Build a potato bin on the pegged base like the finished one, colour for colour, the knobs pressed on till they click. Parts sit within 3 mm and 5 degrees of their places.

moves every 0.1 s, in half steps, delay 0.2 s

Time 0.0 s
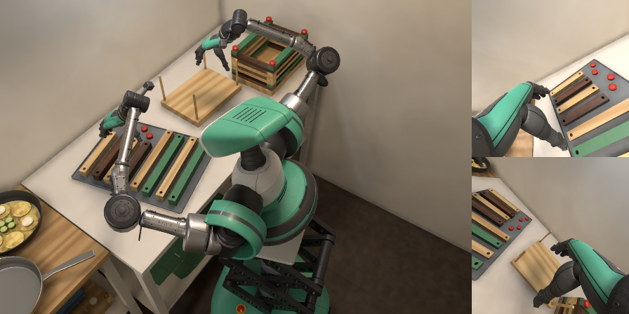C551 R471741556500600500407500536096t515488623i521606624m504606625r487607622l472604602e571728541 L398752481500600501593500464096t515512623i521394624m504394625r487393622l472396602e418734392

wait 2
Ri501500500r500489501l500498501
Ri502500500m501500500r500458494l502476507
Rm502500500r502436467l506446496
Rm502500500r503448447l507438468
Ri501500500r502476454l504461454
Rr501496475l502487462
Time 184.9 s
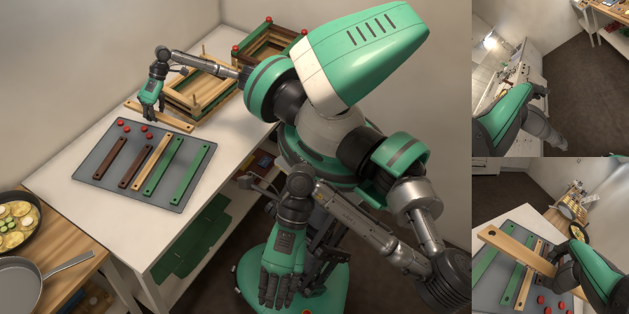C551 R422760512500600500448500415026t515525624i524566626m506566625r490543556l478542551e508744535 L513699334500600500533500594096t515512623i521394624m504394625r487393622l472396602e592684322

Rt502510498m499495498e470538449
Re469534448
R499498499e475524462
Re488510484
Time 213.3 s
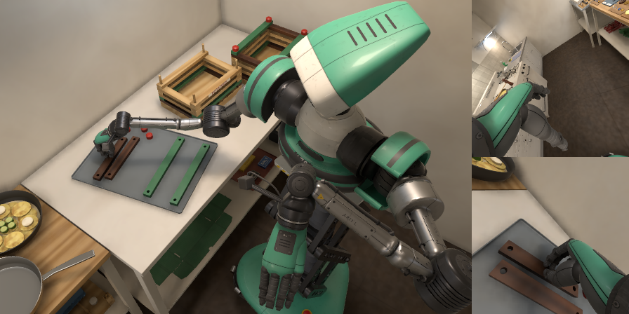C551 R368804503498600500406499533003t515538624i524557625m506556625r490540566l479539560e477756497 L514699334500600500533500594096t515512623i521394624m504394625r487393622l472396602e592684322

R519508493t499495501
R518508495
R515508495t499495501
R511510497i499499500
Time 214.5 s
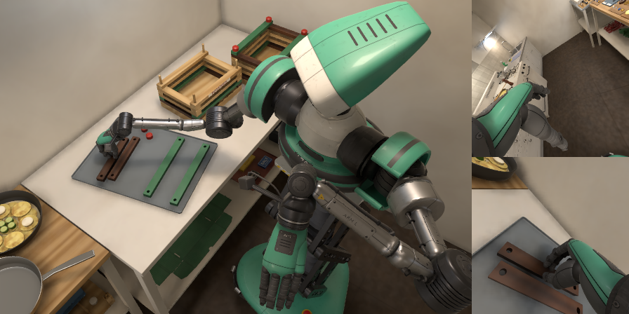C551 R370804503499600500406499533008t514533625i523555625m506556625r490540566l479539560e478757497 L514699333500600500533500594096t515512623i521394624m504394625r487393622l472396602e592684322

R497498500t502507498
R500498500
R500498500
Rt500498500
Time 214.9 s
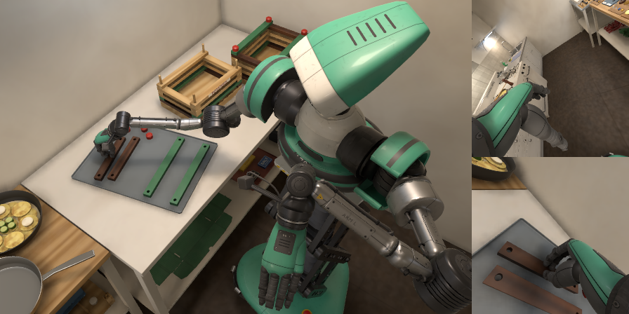C551 R368804503499600500405499533003t515539624i524557626m506557626r490540566l479539560e476755497 L513699334500600500533500594096t515512623i521394624m504394625r487393622l472396602e592684322

Rt499497501i500499500
R499498499t499494501i500502500m500503500
R495492490t500490501i500508500m500508500
R492486479t500485500i500513499m500513499
R490480469t500485500i500515500m500514500
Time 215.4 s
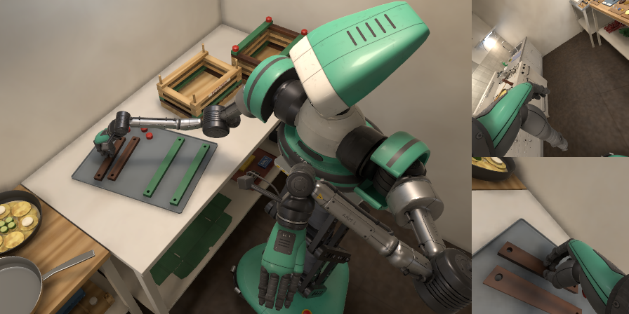C551 R368804503499600500406499533007t515536624i524558626m506559626r490540566l479539560e476755497 L513699334500600500533500594096t515512623i521394624m504394625r487393622l472396602e592684322

R487476467i500510500m500510500
R488478468
R490482475
R494490486
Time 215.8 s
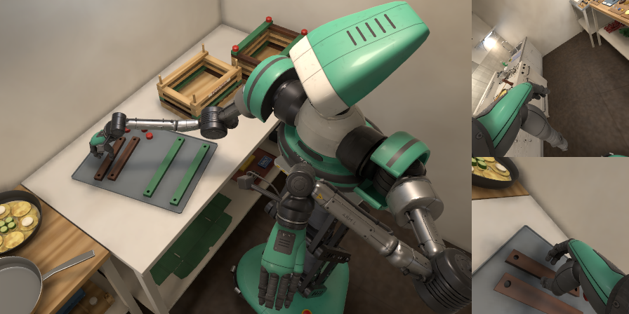C551 R365800497499600500405499533038t515521624i524574626m506573626r490540566l479539560e473754494 L513699334500600500533500594096t515512623i521394624m504394625r487393622l472396602e592684322

hold
R500500500
hold
hold
R507504519500494500500
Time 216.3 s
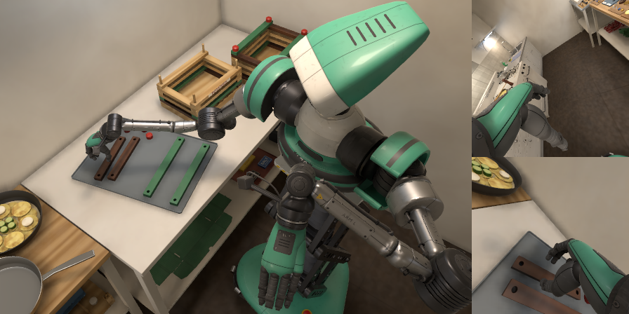C551 R364798494499600500406499533040t515519624i524574626m506574626r490540566l479539560e472753493 L513699334500600500533500594096t515512623i521394624m504394625r487393622l472396602e592684322

R513512539500492500500
R517522547500492500500
R515528540500492500500
R508536524
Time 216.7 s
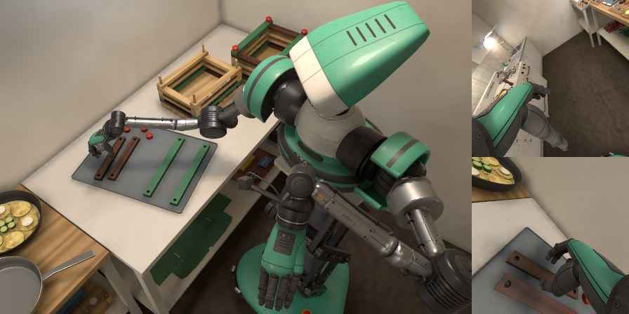C551 R366801500499600500404499528040t515519624i524574626m506574626r490540566l479539560e475754497 L513699334500600500533500594096t515512623i521394624m504394625r487393622l472396602e592684322

R503538508
R501526499
hold
hold
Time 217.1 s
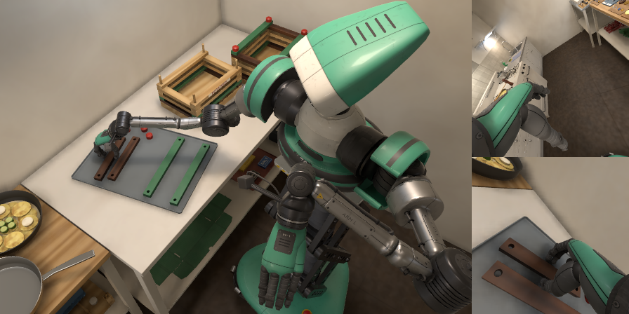C551 R368808504500600500404500526040t515519624i524574626m506574626r490540566l479539560e476755497 L513699334500600500533500594096t515512623i521394624m504394625r487393622l472396602e592684322

hold
R500502500t500503500i500497500m500497500
R500506500t500505500i500494500m500495500
Rt500505500m500495500
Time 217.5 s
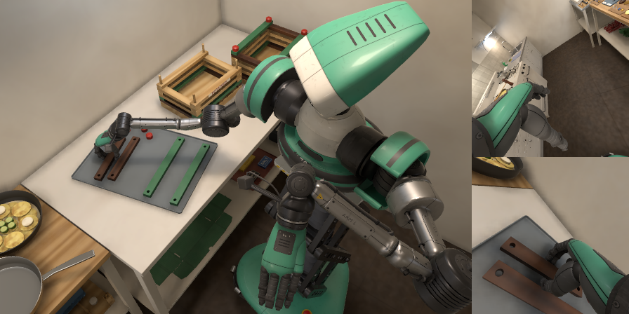C551 R368808504500600500404500526039t515520624i524574626m506574626r490540566l479539560e476755497 L514699334500600500533500594096t515512623i521394624m504394625r487393622l472396602e592684322

Rt500505500i500494500m500495500
Rt500504500m500496500
Rt500504499i499496499m500497499l500500499
Rt502517495i498491497m500492496r500500498l500500498
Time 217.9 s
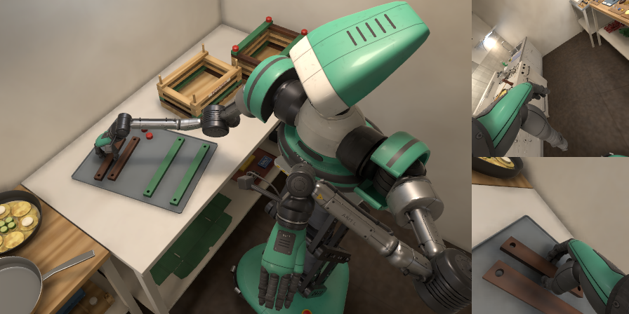C551 R368808504499600500404499526028t515525625i524568626m506568626r490540566l479539560e476755497 L514699334500600500533500594096t515512623i521394624m504394625r487393622l472396602e592684322

Rt503528490i498486495m499487494r500500497l501500497
Rt502522493i499490497m500491496
Rt502524492i499488497m500489496r500500497l501501497
Rt502525492m500489496r500500497
Rt502524492l500500498
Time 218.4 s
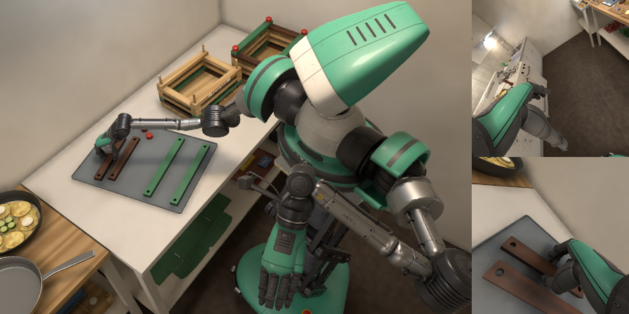C551 R368808504500600500404500526024t515527624i524567625m506567624r490540564l479539557e476755497 L513699334500600500533500594096t515512623i521394624m504394625r487393622l472396602e592684322

R500498500t502518494i499491497m499492497r500500497l500500498
R500482500t502517495l500500498
R503462506t502516496i499492498m499493498r500500497l500501498
R517438520l500501498
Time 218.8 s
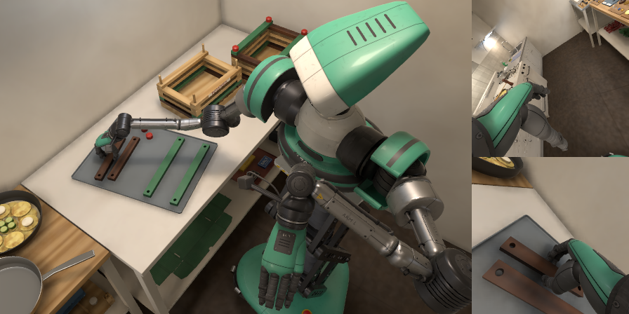C551 R368808504500600500404500526025t515527624i524567625m506567625r491540560l479540554e476755497 L513699334500600500533500594096t515512623i521394624m504394625r487393622l472396602e592684322

R534422536t502518495m500492497r499501498l500501498
R551414551t501517495
R558414561
R561416566t501515496m499493498r500501499l500501499
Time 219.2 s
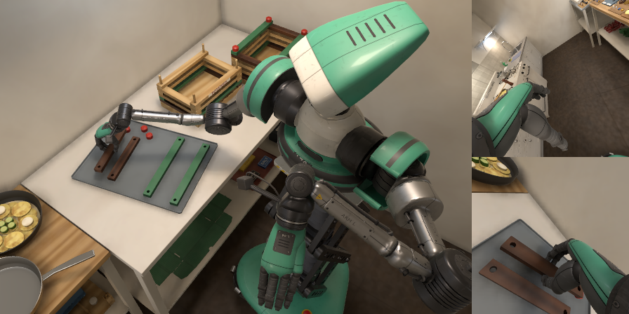C551 R372794509499600500404499527025t515527624i524567625m506567625r490541557l479541552e481756504 L513699333500600500533500594096t515512623i521394624m504394625r487393622l472396602e592684322

R561416566
R561416566501510499500
R561418566501522499500m500493497r500502499
R566428570499534499500
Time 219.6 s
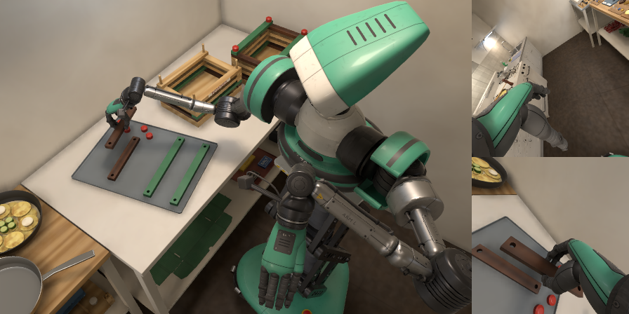C551 R384778521499600501404499527025t515527624i524567625m506567625r490542556l478542551e488756511 L513699334500600500533500594096t515512623i521394624m504394625r487393622l472396602e592684322

R572442576499542499500
R578466581500546497500e530506514
R579486585501550499500e536510511
R581496586500552500500
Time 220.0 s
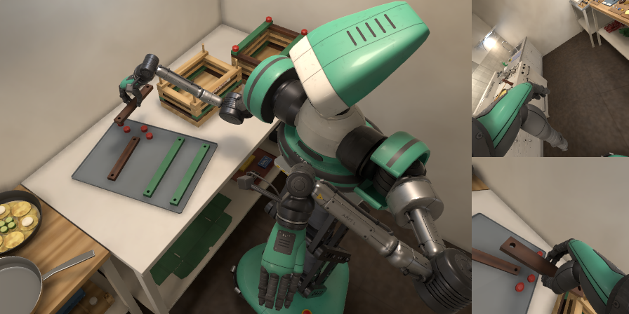C551 R400762538499600501414499551025t515527624i524567625m506567625r490543556l478542551e494757516 L513699334500600500533500594096t515512623i521394624m504394625r487393622l472396602e592684322

R581498586500550500500
R581498586500550497500
R581498586500552497500
R581498586501552499500
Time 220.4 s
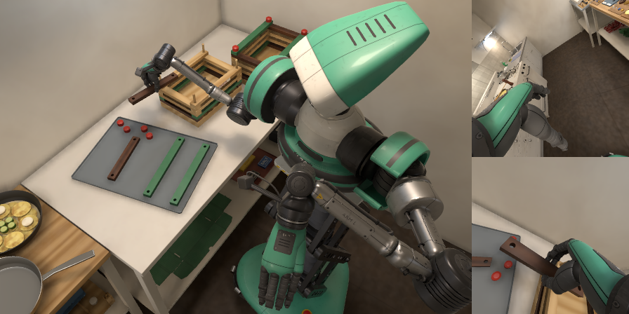C551 R417761557499600501438498579025t515527624i524567625m506567625r490543556l478542551e501759516 L513699334500600500533500594096t515512623i521394624m504394625r487393622l472396602e592684322

R582498588501550499500e519496512
R582498588501550499500e516494515
R581500586501552499500e511492515
R581500586501552499500e505490518
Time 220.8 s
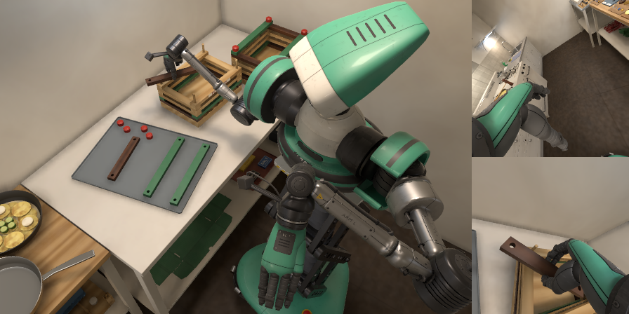C551 R432760573499600501467499594025t515527624i524567625m506567625r490543556l478542551e504759517 L513699334500600500533500594096t515512623i521394624m504394625r487393622l472396602e592684322

R581498586501550499500e503486521
R581500586500550500500e498482523
R581500586500552500500e496478526
R581500586501552499500e494474530
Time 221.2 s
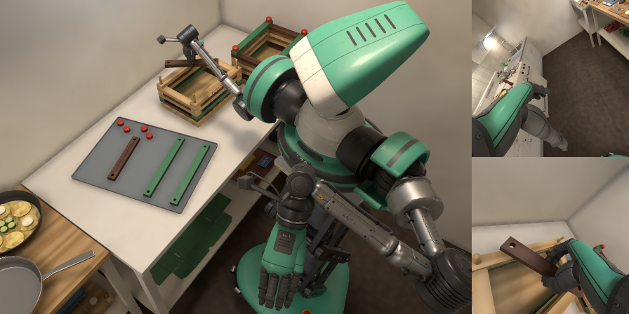C551 R452760594500600501508499600025t515527624i524567625m506567625r490543556l478542551e505756522 L513699334500600500533500594096t515512623i521394624m504394625r487393622l472396602e592684322

R582500585501550499500e495468533
R576502580501546499500e495466533
R567504572501542499500e495464533
R551506554501532499500
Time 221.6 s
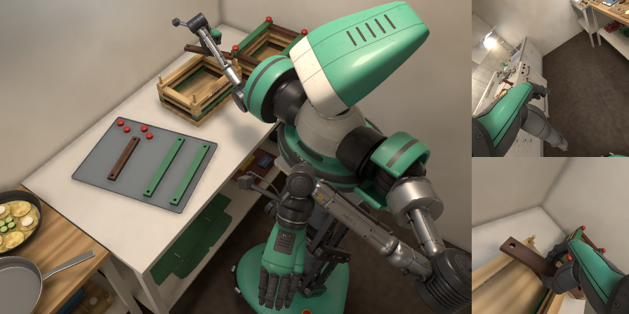C551 R467760610500600501540499592025t515527624i524567625m506567625r490543556l478542551e504752527 L513699334500600500533500594096t515512623i521394624m504394625r487393622l472396602e592684322

R533504535503522500500t502516495
R515504516
R504500504501504499500
Rt502517495i498491498m499492498
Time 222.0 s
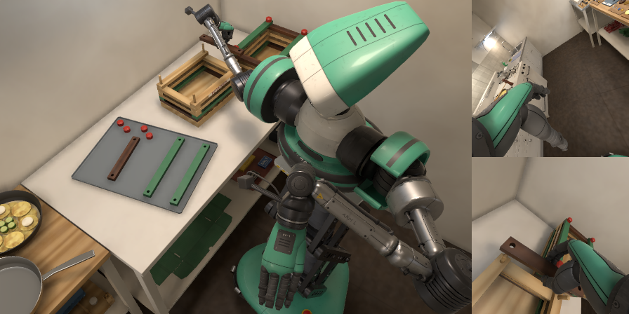C551 R478761622500600501561499580025t515527624i524567625m506567625r490543556l478542551e503745533 L514699334500600500533500594096t515512623i521394624m504394625r487393622l472396602e592684322

Rt502519494i498490497m499491497
Rt502520494l501499504
Ri499489497
Rm500491497l501498504
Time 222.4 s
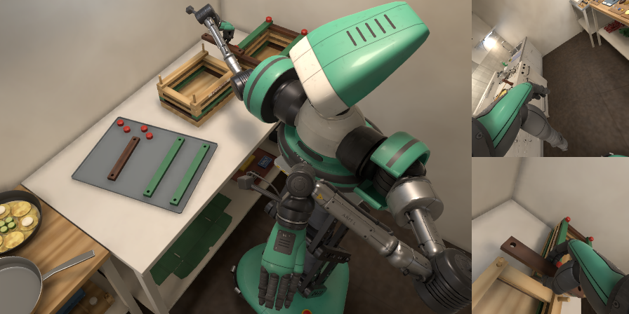C551 R479761623500600502562498578025t515527624i523567625m506567625r490543556l478542551e503745533 L513699334500600500533500594096t515512623i521394624m504394625r487393622l472396602e592684322

R500500500l502498502
Rl502498502
Rl502498502
hold
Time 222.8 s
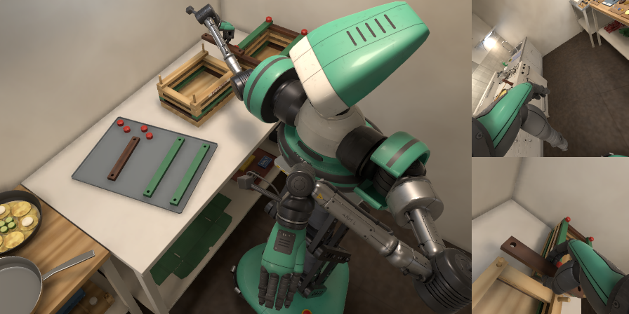C551 R479761623500600502562498578025t515527624i524567625m506567625r490543556l479539555e503745533 L513699334500600500533500594096t515512623i521394624m504394625r487393622l472396602e592684322

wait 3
R494498492
R485500484
R482504478
R482508478500498500500
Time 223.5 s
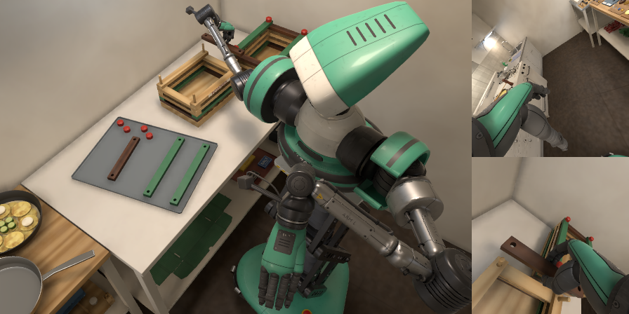C551 R478761622500600502562498578025t515527624i524567625m506567625r490543556l480538557e502746532 L514699334500600500533500594096t515512623i521394624m504394625r487393622l472396602e592684322

R488510486
R495512493
R499512499
R499508501
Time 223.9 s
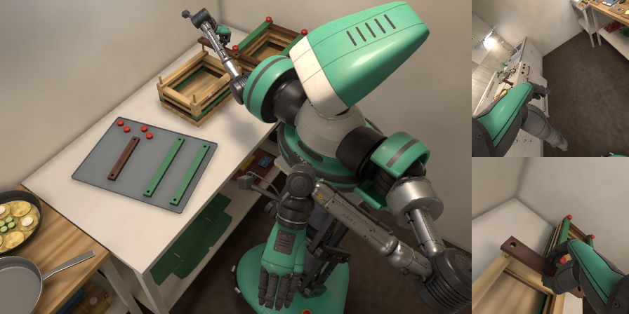C551 R475763618500600502561498579025t515527624i524567625m506567625r490543556l480538557e502747530 L513699334500600500533500594096t515512623i521394624m504394625r487393622l472396602e592684322

R500504503
R503502500
R503504500
R501504499
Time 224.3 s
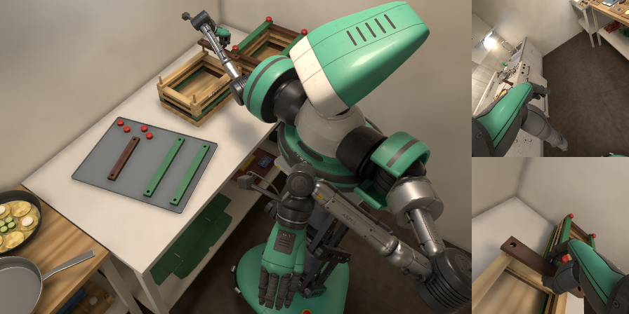C551 R475765618500600502561498579025t515527624i524567625m506567625r490543556l480538557e502748530 L514699334500600500533500594096t515512623i521394624m504394625r487393622l472396602e592684322

R499504499
R497502497
R499502499
R500502500
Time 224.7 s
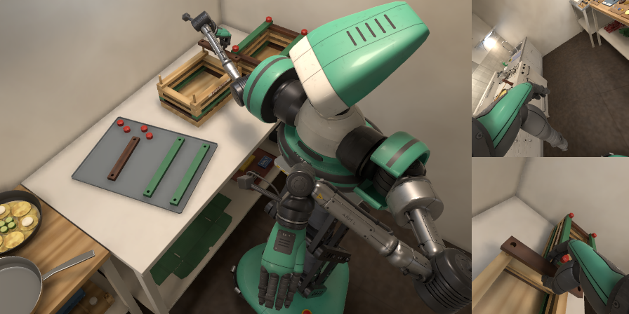C551 R475766618500600502561498579025t515527624i524567625m506567625r490543556l480538557e502749529 L513699334500600500533500594096t515512623i521394624m504394625r487393622l472396602e592684322

hold
hold
hold
R500510500
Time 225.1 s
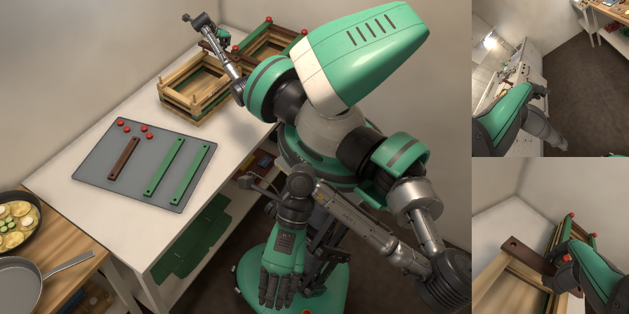C551 R475766618500600502561498579025t515527624i524567625m506567625r490543556l480538557e502749529 L513699334500600500533500594096t515512623i521394624m504394625r487393622l472396602e592684322

R500520500
R500532500
R500536500
R500532500
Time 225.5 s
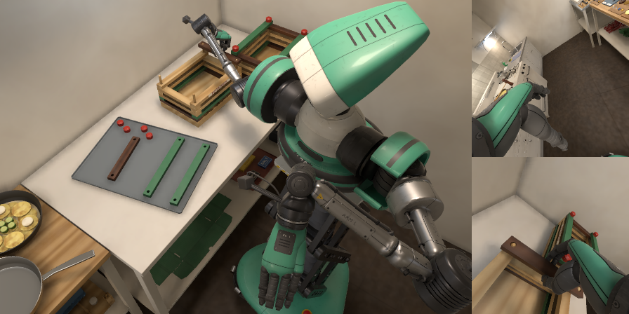C551 R475770618500600502561498579025t515527624i524567625m506567625r490543556l480538557e502750528 L514699334500600500533500594096t515512623i521394624m504394625r487393622l472396602e592684322

R500522500
R500512500
hold
hold
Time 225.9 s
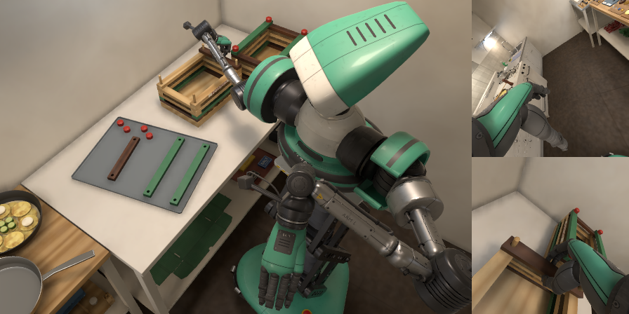C551 R475775618500600502561498579025t515527624i524567625m506567625r490543556l480538557e503751527 L514699334500600500533500594096t515512623i521394624m504394625r487393622l472396602e592684322

Rt501510498i499494499m500495499l500499501
R501498501t499500500i500499500m500499500l500500501
Rt500499500i500501500m500501500l500501500
Rt500499500i500502500m500502500l500501499
Rt500499500i500503500m500503500
Rt500498500i500503500m500503500
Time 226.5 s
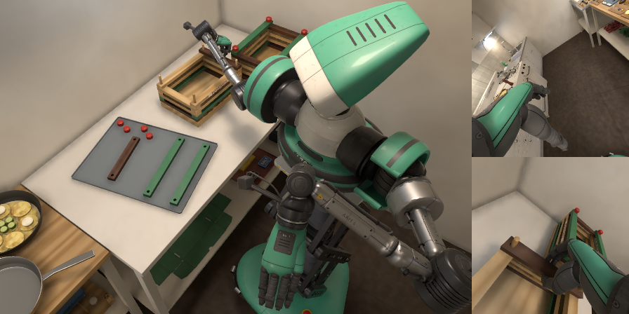C551 R475775618500600502561498579029t515525624i524568626m506568625r490544556l480538557e503751527 L513699334500600500533500594096t515512623i521394624m504394625r487393622l472396602e592684322

Rt500495500i500505500m500505500r500500503l500500501
Rr500498506
Rr500496505
R500496500r500499504l500500501
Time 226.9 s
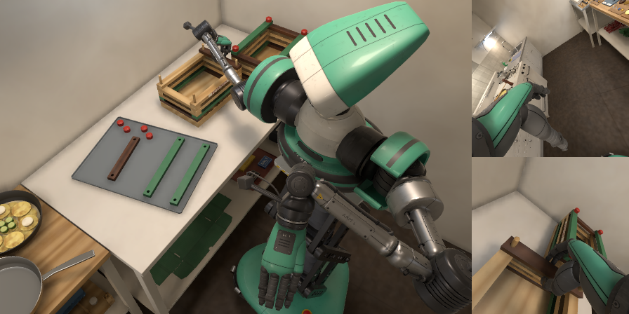C551 R475775618500600502561498579037t515521624i524573626m506573625r490543558l479538557e503751527 L513699334500600500533500594096t515512623i521394624m504394625r487393622l472396602e592684322

R499482499r500501503
R496466496r500501503l500501501
R482454478500490500500
R465456455500480500500l500501501
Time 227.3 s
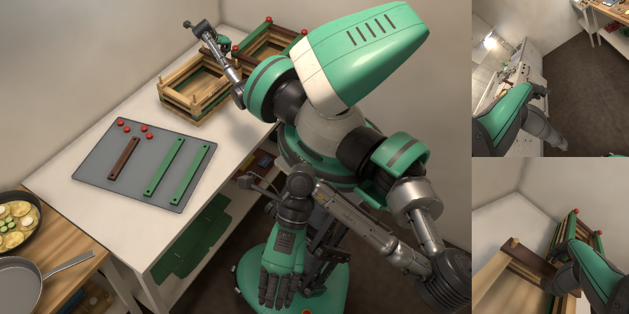C551 R475772618500600502561498579039t515520624i524574626m506574625r490542563l479538558e502750528 L513699334500600500533500594096t515512623i521394624m504394625r487393622l472396602e592684322

R447480431500470500500r500499501e511528473
R433504413500464500500
R429516406499460499500r500499501
R426518406499458499500r500499501
